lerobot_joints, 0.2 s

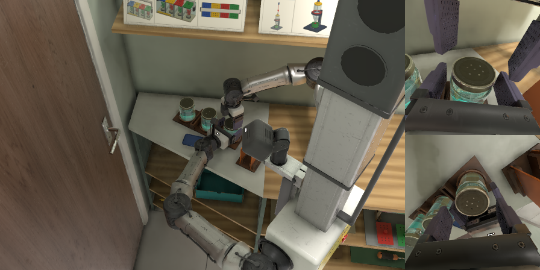R joints 122 45 -125 101 -70 76 157, 529 -269 132, 0 0 -100, -94 35 0, 78. L joints 78 0 -96 70 3 21 -106, 529 -264 81, -3 -100 -8, -100 3 0, 84. Torso joints 234. Base. Camera -157 672 1540, 41 -45 -79, -76 -64 -3
{"right_j1.pos": 121.6, "right_j2.pos": 45.0, "right_j3.pos": -124.7, "right_j4.pos": 100.9, "right_j5.pos": -70.1, "right_j6.pos": 75.6, "right_j7.pos": 157.0, "right_grip.pos": 83, "left_j1.pos": 77.5, "left_j2.pos": -0.3, "left_j3.pos": -96.4, "left_j4.pos": 69.6, "left_j5.pos": 3.5, "left_j6.pos": 21.0, "left_j7.pos": -105.8, "left_grip.pos": 90, "t1.pos": 234.0, "forward.pos": 0.0, "left.pos": 0.0, "turn_left.pos": 0.0}

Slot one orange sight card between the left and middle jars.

{"right_j1.pos": 126.8, "right_j2.pos": 45.0, "right_j3.pos": -123.4, "right_j4.pos": 100.0, "right_j5.pos": -65.9, "right_j6.pos": 80.8, "right_j7.pos": 156.2, "right_grip.pos": 83, "left_j1.pos": 83.4, "left_j2.pos": 2.0, "left_j3.pos": -96.5, "left_j4.pos": 74.4, "left_j5.pos": 4.6, "left_j6.pos": 19.0, "left_j7.pos": -101.3, "left_grip.pos": 90, "t1.pos": 233.6, "forward.pos": 0.0, "left.pos": -0.1, "turn_left.pos": 0.0}
